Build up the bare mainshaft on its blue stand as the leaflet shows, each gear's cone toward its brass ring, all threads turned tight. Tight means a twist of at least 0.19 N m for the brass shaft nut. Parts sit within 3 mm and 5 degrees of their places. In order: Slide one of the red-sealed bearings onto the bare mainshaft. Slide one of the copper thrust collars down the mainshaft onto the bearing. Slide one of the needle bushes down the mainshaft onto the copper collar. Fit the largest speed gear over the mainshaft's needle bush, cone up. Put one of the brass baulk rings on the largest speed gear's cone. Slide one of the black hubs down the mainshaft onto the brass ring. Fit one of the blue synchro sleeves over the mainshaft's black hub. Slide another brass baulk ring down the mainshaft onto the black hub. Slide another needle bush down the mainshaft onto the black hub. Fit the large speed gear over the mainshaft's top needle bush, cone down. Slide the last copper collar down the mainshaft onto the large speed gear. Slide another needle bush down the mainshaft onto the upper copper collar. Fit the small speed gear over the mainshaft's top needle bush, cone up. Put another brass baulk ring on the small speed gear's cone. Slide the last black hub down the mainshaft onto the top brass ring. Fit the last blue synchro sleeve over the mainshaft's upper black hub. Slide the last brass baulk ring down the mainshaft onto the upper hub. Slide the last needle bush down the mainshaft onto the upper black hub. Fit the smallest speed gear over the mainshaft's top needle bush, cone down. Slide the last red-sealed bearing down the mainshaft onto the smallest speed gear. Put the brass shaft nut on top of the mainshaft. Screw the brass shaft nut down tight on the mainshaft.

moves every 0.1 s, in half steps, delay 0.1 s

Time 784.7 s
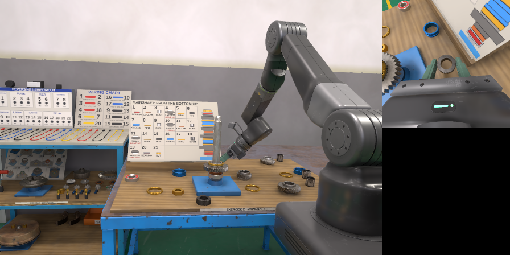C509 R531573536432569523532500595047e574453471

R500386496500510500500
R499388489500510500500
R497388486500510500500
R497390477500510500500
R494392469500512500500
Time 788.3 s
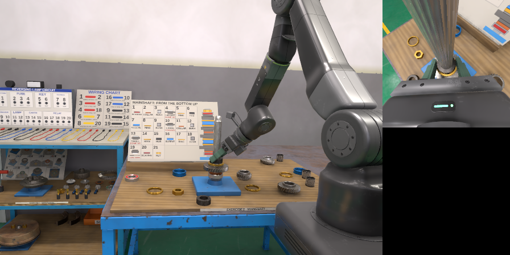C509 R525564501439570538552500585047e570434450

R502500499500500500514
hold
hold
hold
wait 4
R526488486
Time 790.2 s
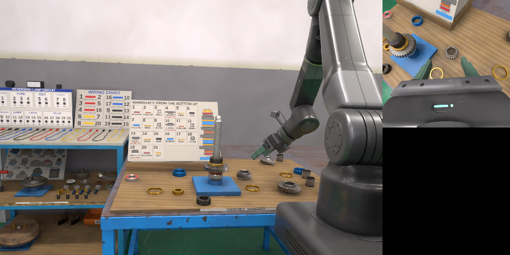C509 R573564515451569552573501568073e597434453

R592522569501524497500
R592522569502524499500
R594520568500522500500
R595520567500522500500
R594520565502522499500
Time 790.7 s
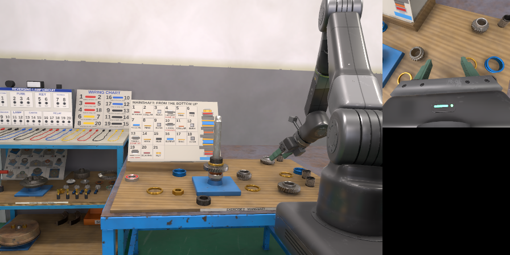C509 R598570534462570561586501552073e608443461

R595520562502520499500
R594520560501520497500
R590520556499518498500
R582518547500514500500
R566516534502508499500
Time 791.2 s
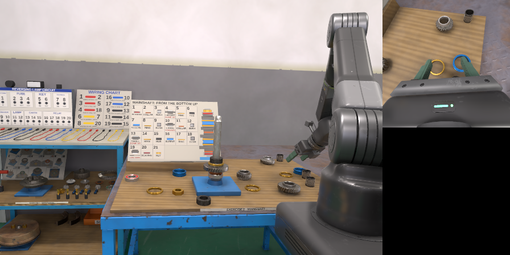C509 R623576550473570566593501537073e618453467

R546514523
R523508513
hold
R499498498500502500500
hold
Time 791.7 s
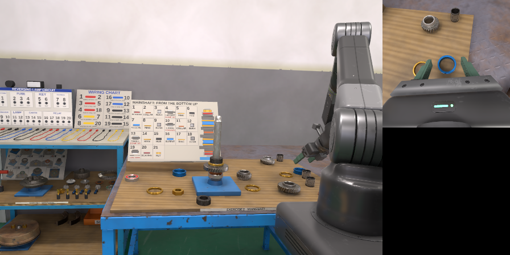C509 R630579553474570567593500536073e621457469

hold
hold
hold
R497496499
R495496498
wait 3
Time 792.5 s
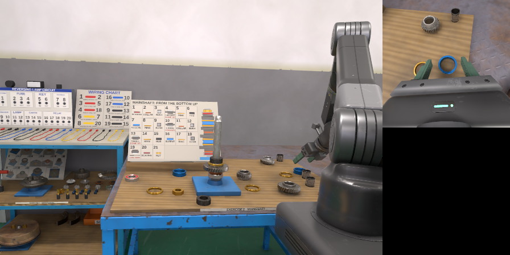C509 R629578553474570567593500536073e621457469

R498518505
R495536512
R495548512
R497544506
R499532503
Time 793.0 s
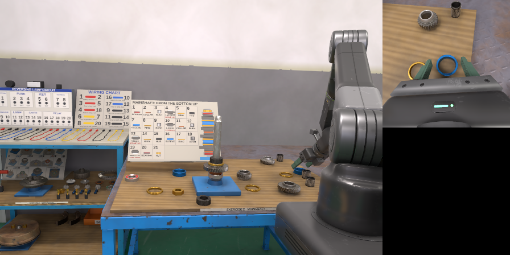C509 R629587555474570567593500536073e622464474

R498518501
R497508499
R498502496
hold
R499498498502500499474
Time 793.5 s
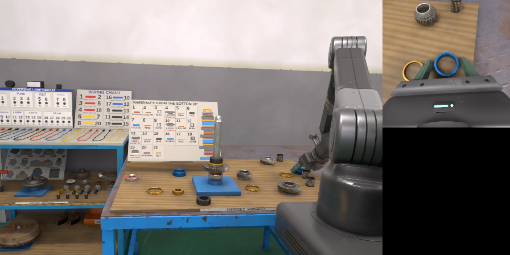C509 R629590556474570567593500536073e623466475

hold
hold
hold
hold
hold
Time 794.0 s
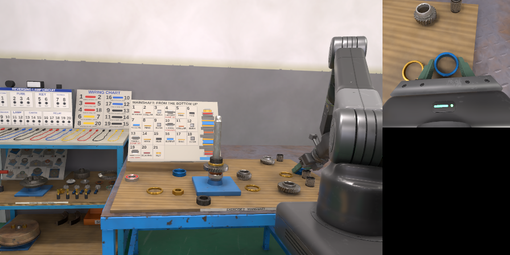C509 R629590556474569567593500536059e623467475

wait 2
R489472492
R477446487500498500500
R458426477500494500500
R441422466499490498500
R427422462500488500500
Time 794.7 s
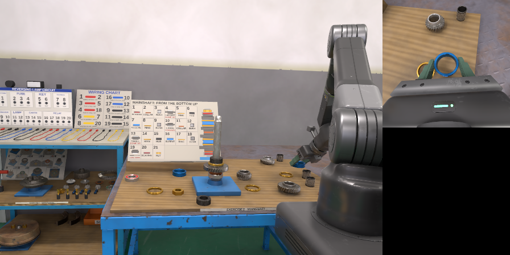C509 R621577551472569566592500539059e617454469

R421426459500486500500
R418430458500484500500
R417430456500482500500
R416432454500482500500
R416432454500482500500
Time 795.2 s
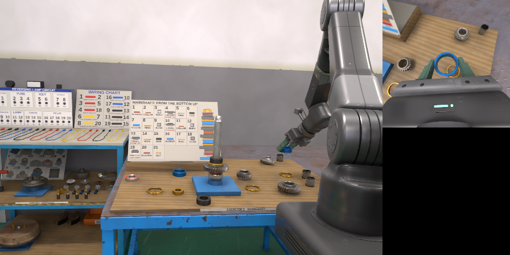C509 R602560541464570562586499550059e607441459

R416434454498480501500
R416434454498480501500
R417436456500482500500
R414436455501482502500
R414436455501480502500
